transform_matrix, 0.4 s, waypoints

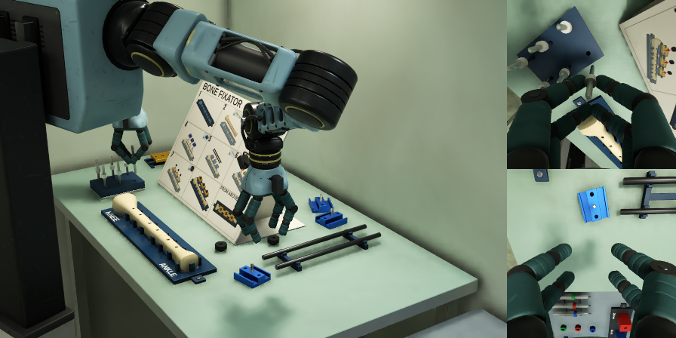R 274 -277 141, 0 0 -100, 95 -31 0, 43, tips 19 -29 131, 19 30 132, -19 29 131, -19 -29 131. L 429 285 104, 0 0 -100, 62 -79 0, 7, tips 18 11 130, 19 -13 131, -19 -6 128, -19 6 128. Base. Camera -747 -1120 795, 71 60 -37, 65 -76 0
right matrix: 0.310 0.951 -0.002 0.274 0.951 -0.310 0.000 -0.277 -0.001 -0.002 -1.000 0.141; gripper: 0.043; thumb: 0.019 -0.029 0.131; index: 0.019 0.030 0.132; middle: -0.019 0.029 0.131; ring: -0.019 -0.029 0.131
left matrix: 0.787 0.617 0.002 0.429 0.617 -0.787 -0.002 0.285 0.000 0.002 -1.000 0.104; gripper: 0.007; thumb: 0.018 0.011 0.130; index: 0.019 -0.013 0.131; middle: -0.019 -0.006 0.128; ring: -0.019 0.006 0.128
base: 0.000 0.000 0.000

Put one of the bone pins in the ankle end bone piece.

right matrix: 0.310 0.951 0.000 0.273 0.951 -0.310 0.000 -0.277 0.000 -0.001 -1.000 0.141
left matrix: 0.993 0.120 0.000 0.358 0.120 -0.993 -0.002 0.168 0.000 0.002 -1.000 0.115; gripper: 0.000; thumb: 0.018 -0.002 0.125; index: 0.019 0.007 0.121; middle: -0.019 0.005 0.123; ring: -0.019 -0.005 0.123
